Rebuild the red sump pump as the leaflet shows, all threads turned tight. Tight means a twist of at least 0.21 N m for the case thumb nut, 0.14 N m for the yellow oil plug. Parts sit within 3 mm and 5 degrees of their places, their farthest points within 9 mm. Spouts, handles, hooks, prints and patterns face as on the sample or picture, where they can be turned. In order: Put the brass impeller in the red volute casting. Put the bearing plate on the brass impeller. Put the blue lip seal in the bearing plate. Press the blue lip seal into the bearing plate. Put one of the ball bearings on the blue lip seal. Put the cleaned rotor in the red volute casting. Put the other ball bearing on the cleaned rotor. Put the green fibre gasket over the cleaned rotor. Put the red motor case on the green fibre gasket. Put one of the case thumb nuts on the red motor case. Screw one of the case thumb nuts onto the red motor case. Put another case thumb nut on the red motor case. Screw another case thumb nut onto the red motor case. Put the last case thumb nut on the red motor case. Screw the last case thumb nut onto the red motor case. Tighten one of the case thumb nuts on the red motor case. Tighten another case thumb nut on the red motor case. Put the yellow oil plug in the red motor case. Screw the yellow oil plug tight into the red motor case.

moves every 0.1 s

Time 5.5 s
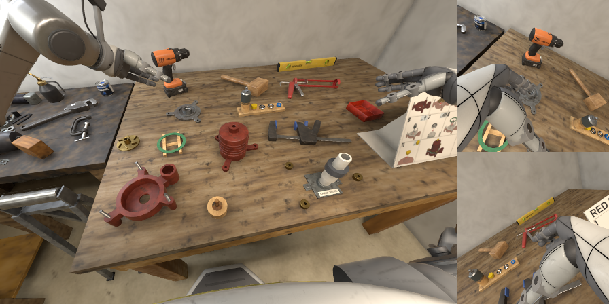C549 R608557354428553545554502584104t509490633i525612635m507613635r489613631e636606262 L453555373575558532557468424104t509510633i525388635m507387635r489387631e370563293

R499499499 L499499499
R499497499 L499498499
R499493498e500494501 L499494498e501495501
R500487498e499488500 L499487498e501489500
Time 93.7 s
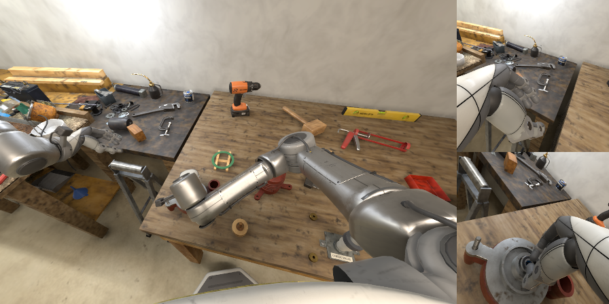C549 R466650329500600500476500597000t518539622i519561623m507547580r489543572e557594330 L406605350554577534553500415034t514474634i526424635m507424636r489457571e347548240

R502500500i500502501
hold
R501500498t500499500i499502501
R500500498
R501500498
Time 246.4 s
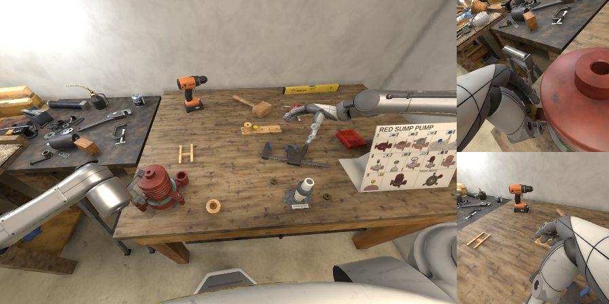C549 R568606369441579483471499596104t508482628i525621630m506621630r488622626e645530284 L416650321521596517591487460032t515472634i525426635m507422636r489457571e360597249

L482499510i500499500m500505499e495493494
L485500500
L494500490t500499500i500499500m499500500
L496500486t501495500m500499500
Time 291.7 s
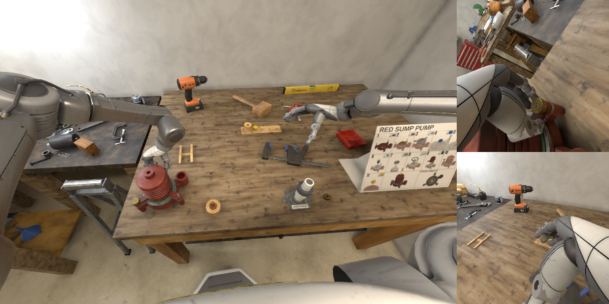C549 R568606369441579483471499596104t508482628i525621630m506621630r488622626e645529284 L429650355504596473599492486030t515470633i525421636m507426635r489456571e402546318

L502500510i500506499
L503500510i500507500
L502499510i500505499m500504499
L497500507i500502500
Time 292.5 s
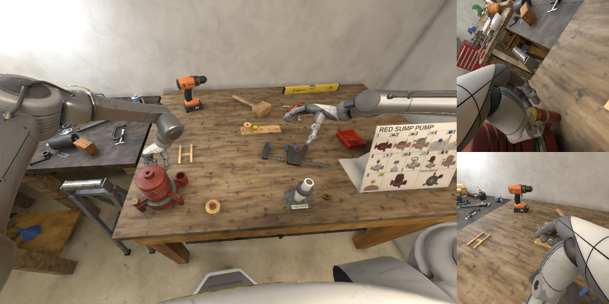C549 R568606369441579483471499596104t508482628i525621630m506621630r488622626e644529283 L427650357504596473599492485029t515473634i526427635m507428634r489456571e402547318

Lm500499501
L499499499m500497501
hold
L499500500
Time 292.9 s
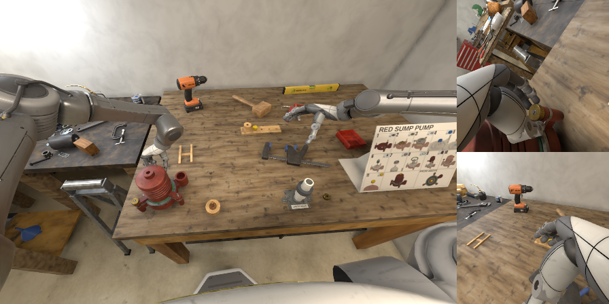C549 R568606369441579483471499596104t508482628i525621630m506621630r488622626e644529283 L427650356504596473599492485030t515473634i526426635m507426635r489456571e401547318

L500500506
L500500513
L493498511
L487498504
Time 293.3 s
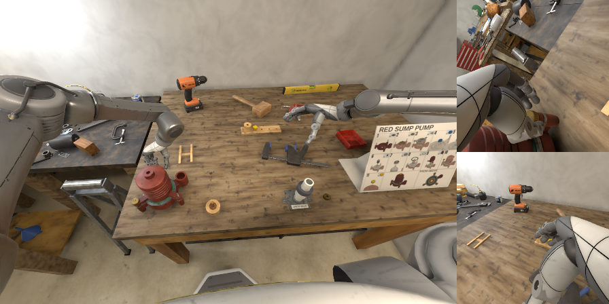C549 R568606369441579483471499596104t508482628i525621630m506621630r488622626e644529283 L427650361504596473599492486031t515473634i526426635m507426635r489456571e403548319

L491498496
L498499490
L499499487
L498499487t501496500
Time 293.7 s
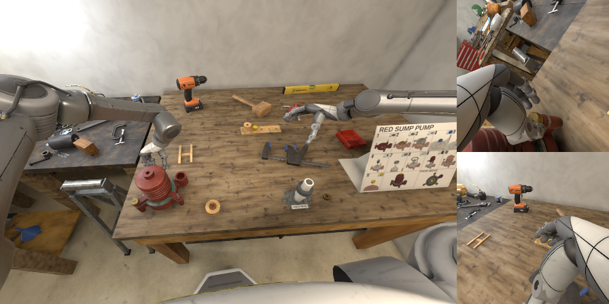C549 R567606369441579483471499596104t508482628i525621630m506621630r488622626e644529283 L425650358504596473599492486035t514477634i526426635m507426635r489456571e400547317

L495499487t501494500
L495500488t501493500
L506500489t501492499
L516500491t501492499
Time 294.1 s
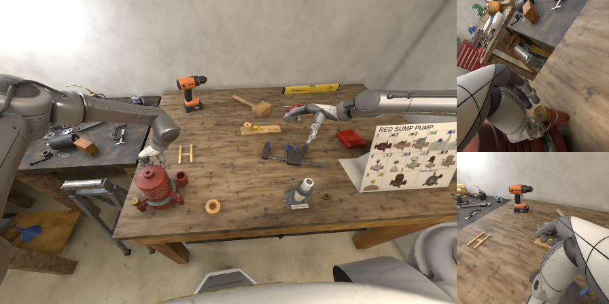C549 R567606369441579483471499596104t508482628i525621630m506621630r488622626e644529284 L425650355504596473599492486033t514475635i526426635m507426635r489456571e399546317

L514499499t501497499
L507499506t500502500
L504499509i500504500
L503500510i500506499
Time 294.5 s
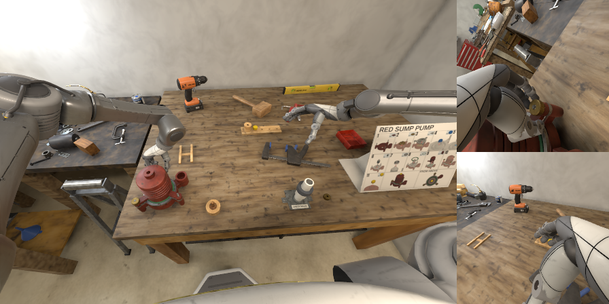C549 R568606369441579483471499596104t508482628i525621630m506621630r488622626e645529284 L430650356504596473599492486032t515471634i526421636m506425636r489456571e403547319

L502500511i500507499
L501499510i499506499
L490499508i500502500m501506499
L479500505i500499500m501507498e493497497
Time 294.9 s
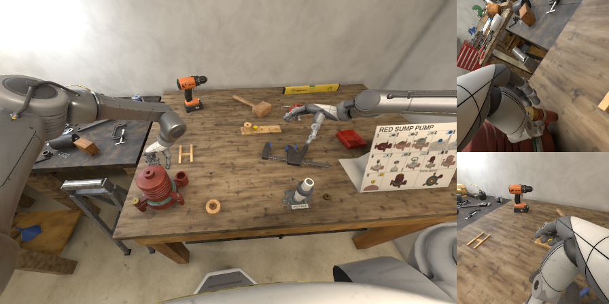C549 R568606369441579483471499596104t508482628i525621630m506621630r488622626e644529283 L428650360504596473599492486030t515472634i525428635m507424636r489456571e404548319

L484500497m500503499e493496497
L495498491i500498500m500499500
L499499487
L498500486
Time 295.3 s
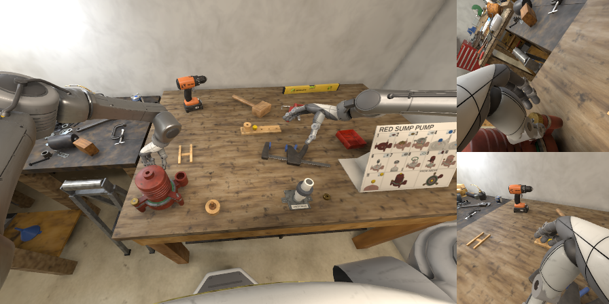C549 R567605369441579483471499596104t508482628i525621630m506621630r488622626e644529283 L425650358504596473599492486034t514477634i526426635m507426635r489456571e401545318

L495500487t501495499
L496500489t501494499
L506500490t501492499
L516500491
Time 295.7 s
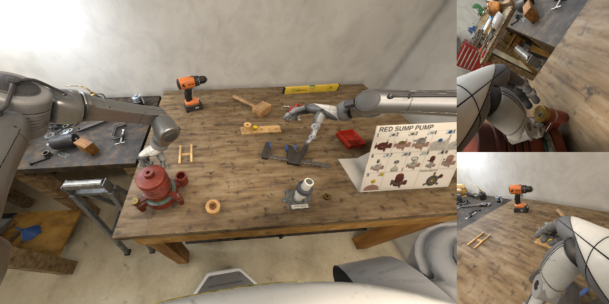C549 R567605369441579483471499596104t508482628i525621630m506621630r488622626e644529284 L425650355504596473599492486034t514476634i526426635m507426635r489456571e400545317

L515499498t501497500
L507499506t500501500
L503499510t500503501i500505500
L503500510i500507499
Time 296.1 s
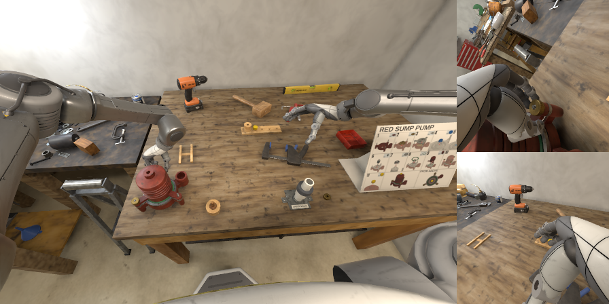C549 R568605369441579483471499596104t508482628i525621630m506621630r488622626e645529283 L430650356504596473599492486032t515471634i526421636m507424636r489456571e403546319

L503500510i499507499
L502500510i499506499m500504499
L497500507i499503500m500506499
L492501501i500499500m500508498
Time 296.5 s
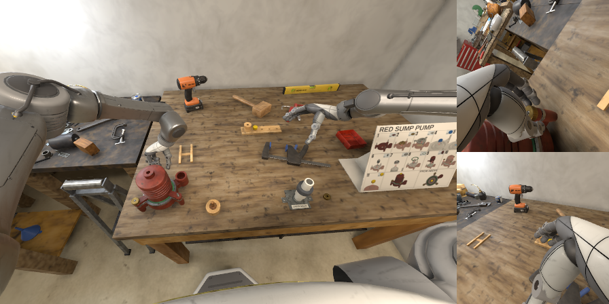C549 R568605369441579483471499596104t508482628i525621630m506621630r488622626e645529283 L430650360504596473599492486031t515473635i525429635m507423636r489456571e405547320

L492500492i500497500
L494499485m500504499
L497499488
Lm500499500
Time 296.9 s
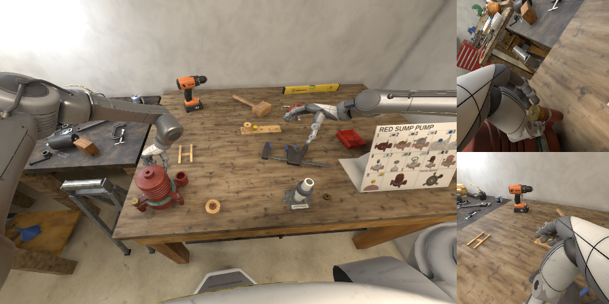C549 R568605369441579483471499596104t508482628i525621630m506621630r488622626e645529283 L427650356504596473599492485030t515473635i525426635m507429635r489456571e402546318

Lm500497501
hold
L499499498500497501500
L499499497501483505500
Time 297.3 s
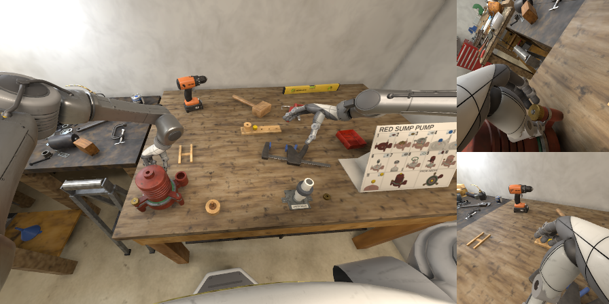C549 R568605369441579483471499596104t508482628i525621630m506621630r488622626e644529283 L427650356504596473599493487031t515473635i525426635m507426635r489456571e402546318

L499499498502470508500
L500499499501478506500
L500500499500492502500
L499500498
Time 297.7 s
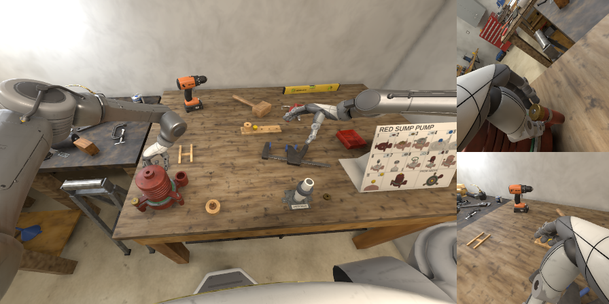C549 R568605369441579483471499596104t508482628i525621630m506621630r488622626e644529283 L428650356504597476599501517031t515473635i525426635m507426636r489456571e406550320

hold
hold
hold
Lt501495500i500502501m500504500
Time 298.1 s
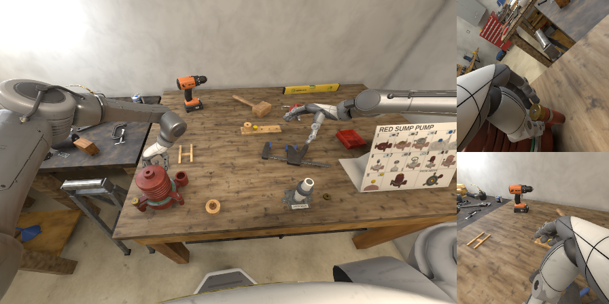C549 R568605369441579483471499596104t508482628i525621630m506621630r488622626e645529283 L428650356504597476599500517031t515473635i525426635m507426636r489456571e406550320

Lt501493500i500504501m500505500
Li500505500m500506500
Li500507500m500506500
Li500503499m500501499
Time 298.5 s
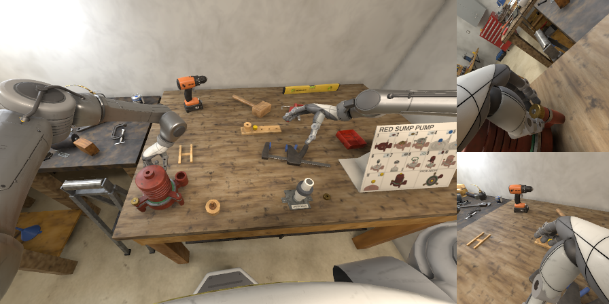C549 R568605369441579483471499596104t508482628i525621630m506621630r488622626e644529283 L427650356504597476599501517022t515469635i526430636m507432636r489456571e406550320

Lt501485496i499508498m500506497r500500499
Lt503473490i498513495m499511494r500500497
Lt504464485i498518494m499515493
Lt504465485r500500497
Lt504466486i497518494m500515494r500500497
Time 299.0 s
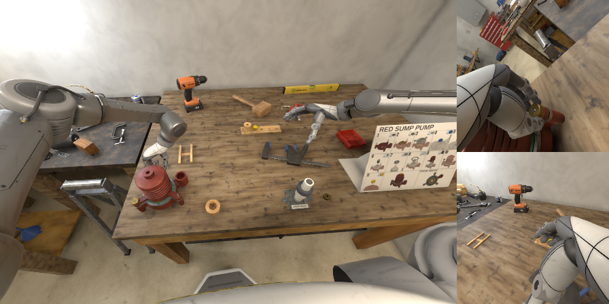C549 R568605369441579483471499596104t508482628i525621630m506621630r488622626e644529283 L428650356504597476599501516018t516466634i527430636m506432635r489456568e406550320

L498499499501505499500t504467486r500500497
L498499499501515496500t504467486r500499497
L498499498501521495500t504466485r500499497
L498499498501523494500t504466485r500499497
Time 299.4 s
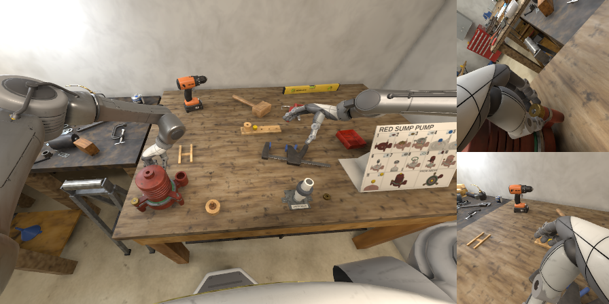C549 R567605369441579483471499596104t508482628i525621630m506621630r488622626e644529283 L427650356503597476600496498019t516467635i526431636m507433635r489455564e403547319

L499499499501523494500t504466485r500499497
L499499499501523494500t504466486
L499499499501523494500t504466486r500499498
L499499499501523493500t504466485r500499499
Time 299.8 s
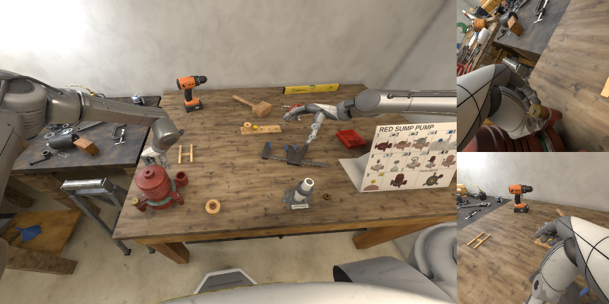C549 R568605369441579483471499596104t508482628i525621630m506621630r488622626e644529283 L427650356503597476592488463019t516467635i525431636m507434634r489454561e398543316

L499499499501523493500t504465485m499513494
L499498499501523494500t504465485
L500498499501518495500t504465485
L500498499501509497500t504465485m500512495
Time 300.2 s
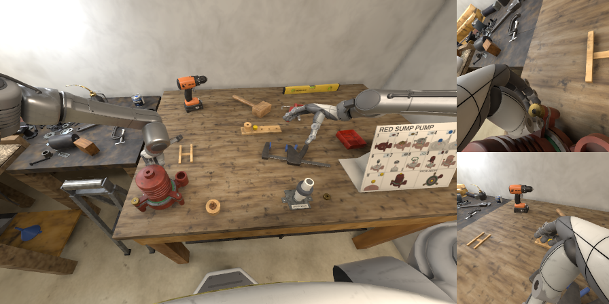C549 R568605369441579483471499596104t508482628i525621630m506621630r488622626e645529284 L427650356503597476577483438018t516467635i526430636m506434634r489454560e392540312

Lt504465485
Lt504465485i497519493
Lt504465485
Lt504465485
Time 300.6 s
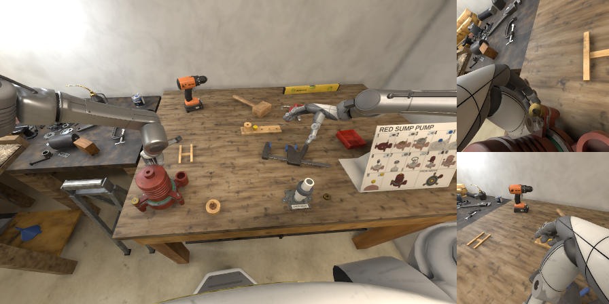C549 R568605369441579483471499596104t508482628i525621630m506621630r488622626e645529284 L427650356503597477573482434018t516467635i525430636m506434634r489454560e391539312

Lt504465485m500511496
Lt503471489i498516495m500509497
Lt501489497i499506499m500504499
Lt500501500i500499500m500499500
hold
Li500499500m500499500
Lt500500499
L500500499t500502500i500498500m500498500
Lt499506499i500495499m500494500r500501503
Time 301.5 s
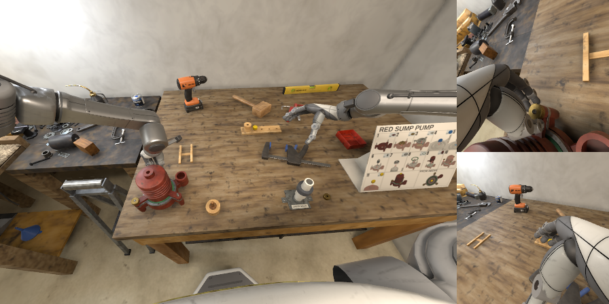C549 R568605369441579483471499596104t508482628i525621630m506621630r488622626e645529283 L427650356503597477573482434024t515470634i525427636m506431635r489454560e391539312

Lm500492500r500501506
Lt500503500i500498500
Lt500499500i500501500m500498501r500501506
Li500503500m500501501r500501505
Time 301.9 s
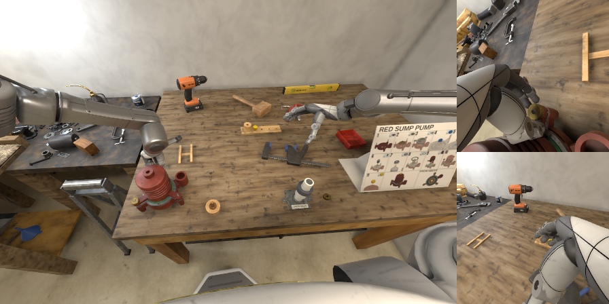C549 R568605369441579483471499596104t508482628i525621630m506621630r488622626e645529283 L427650356503597477573482434034t514474634i525424636m506424635r489455567e391539312

Lr500502504
hold
L499499499r500501501
L499499499500498500500r500500501
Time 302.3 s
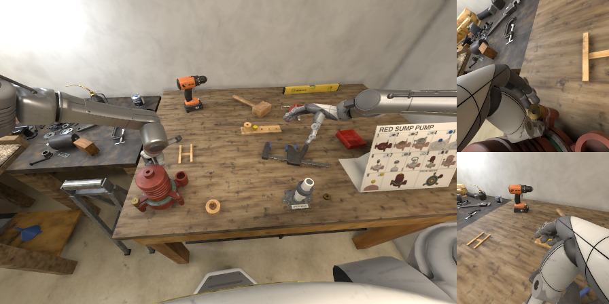C549 R568605369441579483471499596104t508482628i525621630m506621630r488622626e645529283 L427650356504597477574482435031t515473634i525426635m506425635r489457571e391539312

L499499499499480504500
L499500499498460510500e531513519
L500500499498450513500
L501499500498448513500
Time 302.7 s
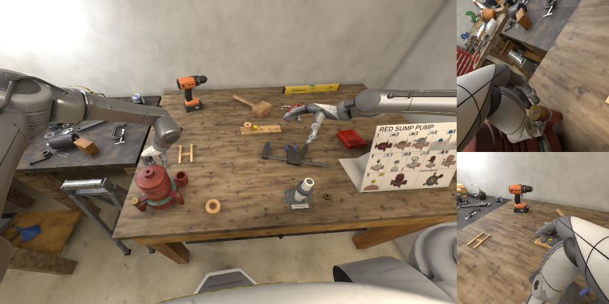C549 R568605369441579483471499596104t508482628i525621630m506621630r488622626e644529283 L427650356504597477599493488031t515473634i525426635m506425635r489457571e400544317

L500499499497447513500
L499500498497450512500
L499500497498468508500
hold
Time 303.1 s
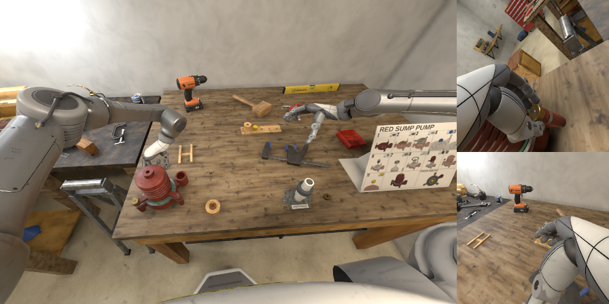C549 R567605369441579483471499596104t508482628i525621630m506621630r488622626e644529283 L427650356504597476590507544031t515473634i525426635m506425635r489457571e409555320

hold
L500499498500500500500
Lt500499500i500501500m501502500
Lt501496500i500505500m501505500
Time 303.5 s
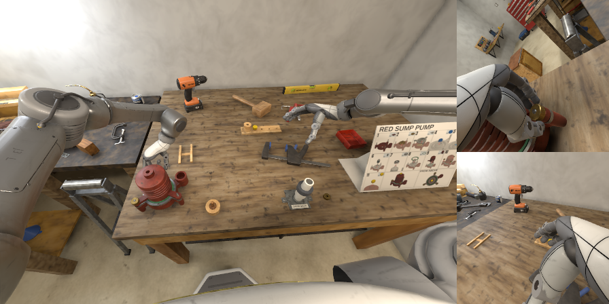C549 R568605369441579483471499596104t508482628i525621630m506621630r488622626e644529283 L427650356503597476589508545030t515472634i525426635m507426636r489457571e409555321

Lm500505500
Lt501496500i500505500m500506500
Lt500501500i500501500m500506500
L499499499m500506500
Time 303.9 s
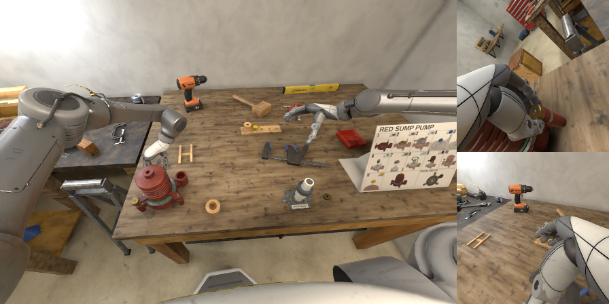C549 R568605369441579483471499596104t508482628i525621630m506621630r488622626e645529283 L427650356503597476589508545024t515471634i526430636m507433636r489457571e409555321

Lt500499500i500502500m500501500
Lt501487497i499507498m499505497r500500499
Lt502476493i499512496m499510494r500500497
Lt502479494m499510495
Lt502477492i498512496m500511495r500500497
Lt502478492r500500497
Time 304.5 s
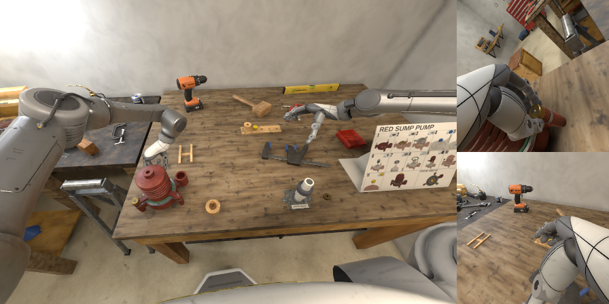C549 R568605369441579483471499596104t508482628i525621630m506621630r488622626e645529283 L427650356503597476589508545019t515468634i526432635m506434635r489457568e409555321

L499499499500501500500t502478492r500500497
L499499498501510498500t502478493r500500497
L499499498501520495500t502478493r500499497
L499499498501525494500t501478493r500499497
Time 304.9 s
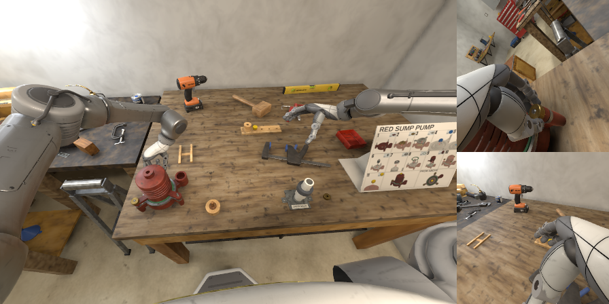C549 R568605369441579483471499596104t508482628i525621630m506621630r488622626e644529283 L427650356503597476595504531019t516468634i525432635m507434635r489456565e408553320

L499498498501526493500t502476492i498513496r500499497
L500499498501526493500t502473490i498514495m499512494r500499497
L500499499501526493500t502473491m499511495
L500498499501526493500t501476492i498513496m500510496r500499498
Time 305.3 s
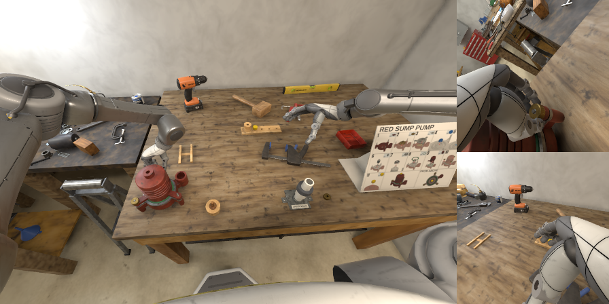C549 R568605369441579483471499596104t508482628i525621630m506621630r488622626e645529283 L427650356503597476600495492018t516468634i526431635m506436634r489455561e402546318

L500498499502525493500t502473490i498515495m500510496r500498499
L500499500502525493500t502471489i497518494m500510496
L500499501501526493500t502470488i497520493m499510495
L500499501501526493500t502470488
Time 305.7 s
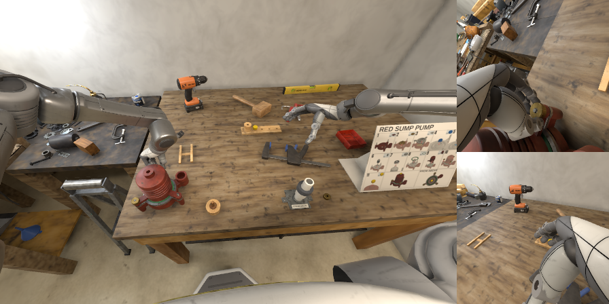C549 R568605369441579483471499596104t508482628i525621630m506621630r488622626e645529284 L427650356503597476588486455017t516467634i525430635m506438634r489453560e396541315

L501499501502525493500t502470488m500509496
L501499501501516495500t502470488
Lt501470488m501508497
L502498500500501499500t501470487
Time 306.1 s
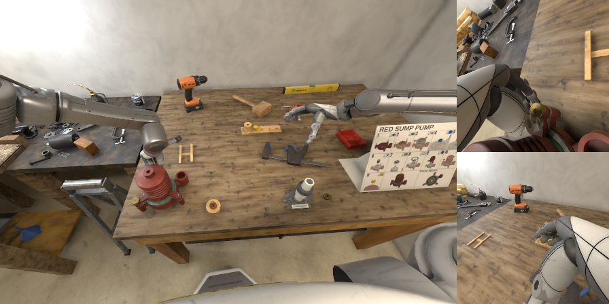C549 R568605369441579483471499596104t508482628i525621630m506621630r488622626e645529284 L427650356503597476574482435017t516467634i525430635m506438633r489453560e391539312

Lt501469487
Lt501475491i498517495m500506498
Lt500491497i499507498m500503499
Lt500501500i499500500m500500499
L502499501i500500499m500500499
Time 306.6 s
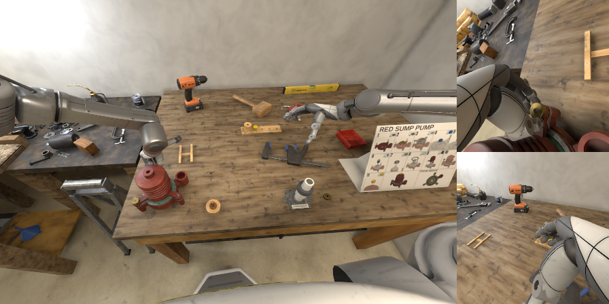C549 R568605369441579483471499596104t508482628i525621630m506621630r488622626e645529284 L427650356503597476573482435019t516468634i525429636m506437634r489453560e391539312

Lt500501500i500500499m500499500
Li500499500
Lt500502500i500498500m500498500
Lt499505500i500495500m500493500r500501503
